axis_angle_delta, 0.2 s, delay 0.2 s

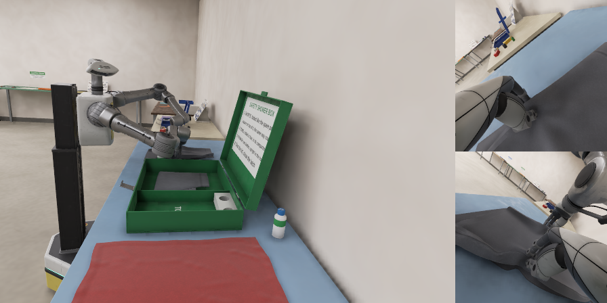R 515 -51 30, 1 16 -99, 5 99 16, 0, tips 20 54 129, 26 65 136, 6 60 134, -11 56 132. L 567 150 30, -1 -8 -100, -20 -98 8, 0, tips 19 -49 130, 20 -66 135, 6 -65 134, -11 -62 132. Base. Camera 147 -1758 557, 38 89 -26, 92 -37 8

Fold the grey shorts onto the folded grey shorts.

right position: 0.0 -0.2 2.0; rotation: -0.62 0.71 -0.32 0.1; thumb: 0.3 2.9 -1.9; index: -0.6 -2.8 -1.3; middle: 0.0 -1.2 -0.6; ring: 0.0 -0.1 0.0
left position: 0.0 0.1 2.0; thumb: 0.3 -3.0 -1.8; index: 0.2 2.6 -1.1; middle: 0.1 1.0 -0.5; ring: 0.0 0.0 -0.1
base: 0.0 0.0 0.0
